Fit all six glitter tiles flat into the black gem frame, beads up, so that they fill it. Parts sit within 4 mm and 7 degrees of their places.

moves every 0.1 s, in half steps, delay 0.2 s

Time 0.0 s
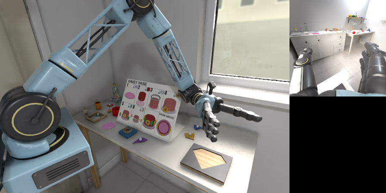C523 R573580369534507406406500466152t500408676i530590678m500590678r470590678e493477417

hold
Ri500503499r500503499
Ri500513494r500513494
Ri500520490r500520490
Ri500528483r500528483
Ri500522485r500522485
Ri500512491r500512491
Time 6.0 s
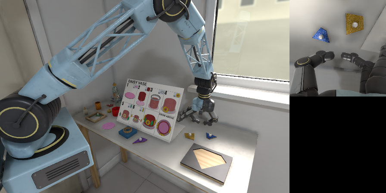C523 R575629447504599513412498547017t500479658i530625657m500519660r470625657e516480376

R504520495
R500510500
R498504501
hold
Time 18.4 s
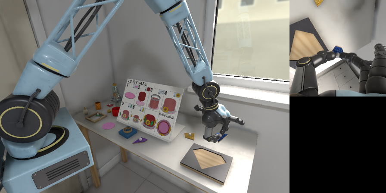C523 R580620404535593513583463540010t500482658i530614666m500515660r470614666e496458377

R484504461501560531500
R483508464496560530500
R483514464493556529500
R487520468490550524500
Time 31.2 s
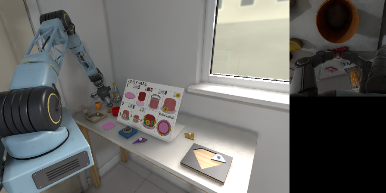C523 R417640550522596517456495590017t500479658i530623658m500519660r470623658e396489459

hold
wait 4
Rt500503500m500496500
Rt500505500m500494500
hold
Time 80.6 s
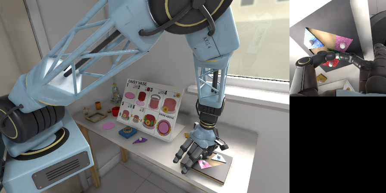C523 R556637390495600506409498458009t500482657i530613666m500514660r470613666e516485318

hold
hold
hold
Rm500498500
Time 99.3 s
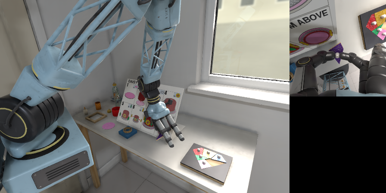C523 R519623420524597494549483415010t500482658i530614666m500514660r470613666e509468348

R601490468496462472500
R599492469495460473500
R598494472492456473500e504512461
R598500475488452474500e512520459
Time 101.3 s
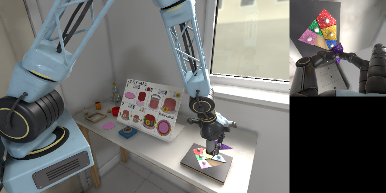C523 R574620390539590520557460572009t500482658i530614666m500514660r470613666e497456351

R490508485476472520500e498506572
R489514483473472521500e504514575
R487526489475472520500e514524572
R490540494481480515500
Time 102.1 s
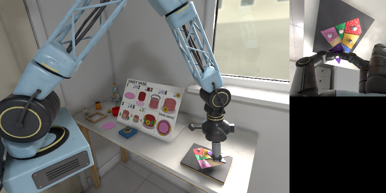C523 R569628384513599501531495595009t500482658i530614666m500514660r470613666e500461376

hold
R500500500
hold
hold
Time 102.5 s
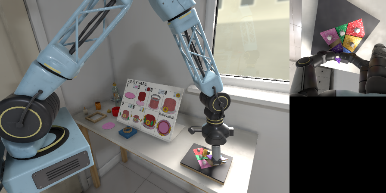C523 R569631385513599501530496595009t500482658i530614666m500514660r470613666e502464377

hold
R495502498500502500500
R490504499
R491512500498502501500
R496516502
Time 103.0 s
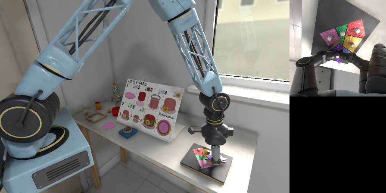C523 R568632384513599501531496595009t500482658i530614666m500514660r470613666e502464377

R500516500
R501508497
R499502498
hold
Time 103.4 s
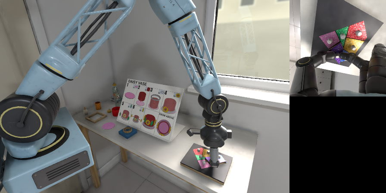C523 R568635384512599500532496595009t500482658i530614666m500514660r470613666e503465378

hold
R500500500
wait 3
R501502502501500497500
R501506502
R500510500
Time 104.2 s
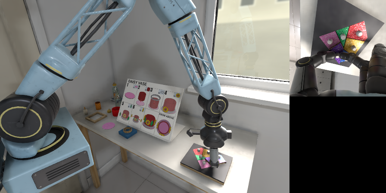C523 R567635384512599500532496595009t500482658i530614666m500514660r470613666e503465378

R500512500
R500512500
R500510500
R500500500
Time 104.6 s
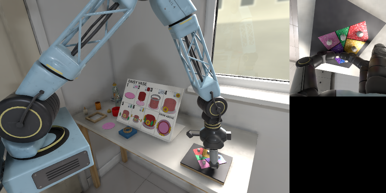C523 R568637385513599500532496595009t500482658i530614666m500514660r470613666e504466378

R500498500
hold
hold
hold
hold
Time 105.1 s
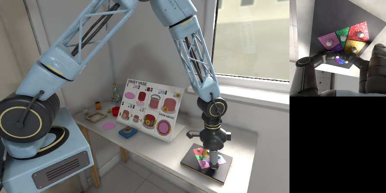C523 R568637385513599500532496595009t500482657i530614666m500515660r470613666e504467378

Rm500498500r500500501
Rt500501500i500502499m500499500r500500501
Rt500499500i500501500m500500499r500499500
Rm500501500r500500499
Rt500499500r500501499
Rt500498500m500501500r500501499
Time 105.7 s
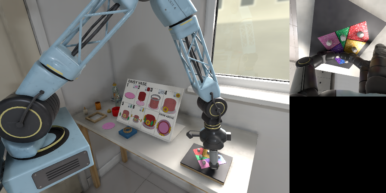C523 R568637385513599500532496595010t500481658i530615665m500515660r470612667e504467378

Rt500497500m500503500
Rt500497500
hold
hold
hold
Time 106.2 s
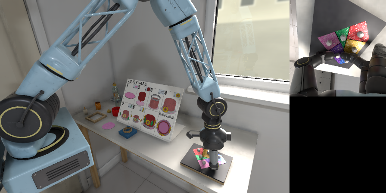C523 R568637385513599500532496595017t500478657i530613666m500518660r470613665e504467378

R500494500
R500488500
R500472500i500504497m500501500r500504498
R498460501t500501500i500507494r500507495
R494450510504498491500i500506495r500508494
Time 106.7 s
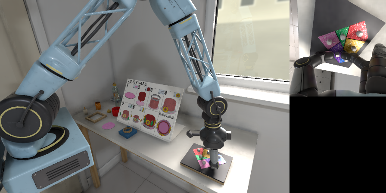C523 R568635385514599500532496595017t500478657i530614666m500518660r470613665e504466378

R488448525506498478500i500505496r500506495
R479446541510500467500i500509493r500505496
R473442555511500462500
R466444555513500461500i500505496
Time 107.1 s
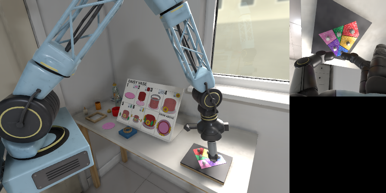C523 R566626388523597503530490595017t500479657i530618663m500519660r470622659e497459376

R461450546512498464500i500503497
R459462533509498470500
R460472524506498478500i500501499
R468482513505500484500
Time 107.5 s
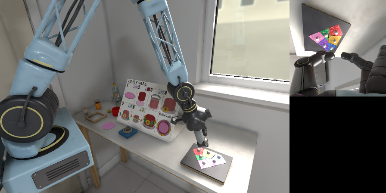C523 R560615398547588512525474593017t500479657i530624658m500519660r470624657e484449376

R480488504503500489500
R490494503
hold
hold
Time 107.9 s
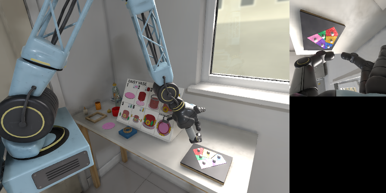C523 R555611400556582514522469592017t500479657i530625657m500519660r470624657e479446377

R499502498
hold
hold
hold
hold
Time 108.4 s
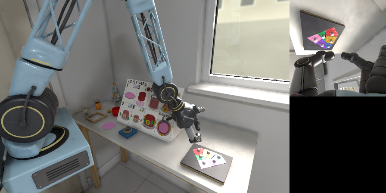C523 R554611400555582514522469592017t500479657i530625657m500519660r470624657e478446377

hold
hold
hold
hold
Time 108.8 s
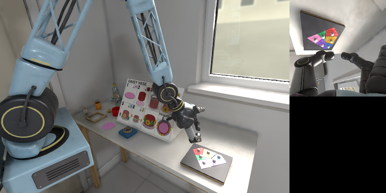C523 R554611400555582514522469592017t500479657i530625657m500519660r470624657e478446377

hold
hold
hold
hold
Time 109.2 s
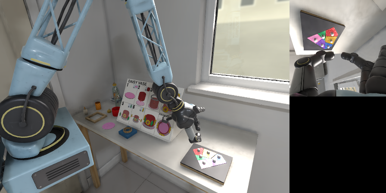C523 R554611400555582514522469592017t500479657i530625657m500519660r470624657e478446377

done
